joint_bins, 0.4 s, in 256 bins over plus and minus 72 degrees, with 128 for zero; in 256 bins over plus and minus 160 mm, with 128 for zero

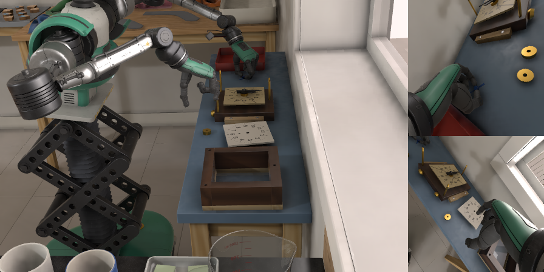R joints 102 90 -81 136 83 -63 25, 421 -243 993, 1 0 -100, 91 41 1, 47, tips 15 4 123, 15 89 124, 7 44 74, -10 40 66, -21 39 59. L joints 106 68 -114 100 105 -38 -25, 535 261 847, 0 0 -100, -69 72 0, 6, tips 18 -31 106, 18 -59 108, 6 -45 63, -10 -43 56, -22 -41 51. Torso joints 218. Base. Camera 555 -1508 1552, -9 88 -47, 100 7 -7

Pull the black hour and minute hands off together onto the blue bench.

128 128 128 128 128 128 128 126 128 128 128 128 128 128 128 128 128 128 128 128 128 128 128 134 121 131 129 134 120 125 37 128 132 128 127 124 128 128 128 136 128 130 134 127 128 131 127 128 128 128
